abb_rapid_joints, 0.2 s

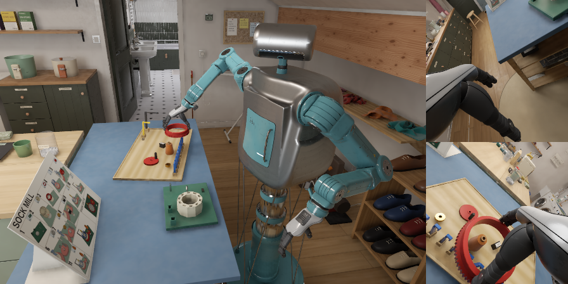R joints 63 110 -92 128 36 -38 72, 311 -497 166, 0 0 -100, 93 -37 0, 96, tips 15 -20 119, 22 111 121, 4 111 122. L joints -45 14 34 144 38 -73 -4, 191 365 90, -14 -3 -99, -99 -5 14, 96, tips 15 12 123, 21 -106 124, 4 -106 125. Torso joints 392. Base. Camera 725 846 794, -38 -81 -45, -91 42 1
T_ROB_R: MoveAbsJ [62.6,109.8,-92.1,128.3,35.9,-38.0,72.3], vmax, fine, tool0;
T_ROB_R: g_MoveTo 96.0;
T_ROB_R: Set_thumb [15.2,-20.1,118.9];
T_ROB_R: Set_index [21.5,111.4,121.3];
T_ROB_R: Set_middle [3.9,110.8,122.5];
T_ROB_L: MoveAbsJ [-45.2,14.1,34.3,143.9,38.3,-72.9,-4.3], vmax, fine, tool0;
T_ROB_L: g_MoveTo 96.0;
T_ROB_L: Set_thumb [15.1,12.0,123.1];
T_ROB_L: Set_index [21.2,-105.6,124.2];
T_ROB_L: Set_middle [4.1,-106.2,125.3];
Set_torso [392.3];
Set_base [0.0,0.0,0.0];

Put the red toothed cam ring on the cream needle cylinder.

T_ROB_R: MoveAbsJ [58.8,106.3,-86.8,132.1,39.9,-34.8,59.7], vmax, fine, tool0;
T_ROB_R: Set_thumb [14.2,-5.7,123.0];
T_ROB_R: Set_index [20.4,95.0,126.1];
T_ROB_R: Set_middle [4.7,103.2,123.5];
T_ROB_L: MoveAbsJ [-45.1,14.1,34.3,143.8,38.3,-72.9,-4.3], vmax, fine, tool0;
